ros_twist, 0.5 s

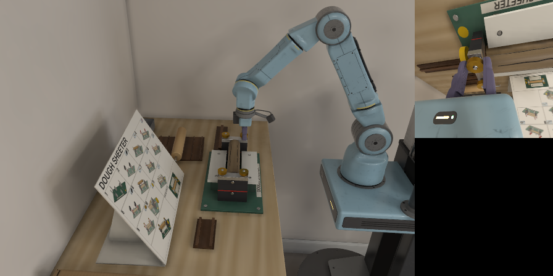R 493 -31 124, -1 0 -100, -4 100 0, 29. Base. Camera 521 1126 783, 8 -86 -50, -100 -9 -1

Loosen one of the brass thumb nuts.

twist: {linear: {x: -0.022, y: -0.016, z: 0.000}, angular: {x: 0.01, y: 0.03, z: 2.09}}
gripper: {position: 0.019}
cmd_vel: {linear: {x: 0.000, y: 0.000}, angular: {z: 0.000}}
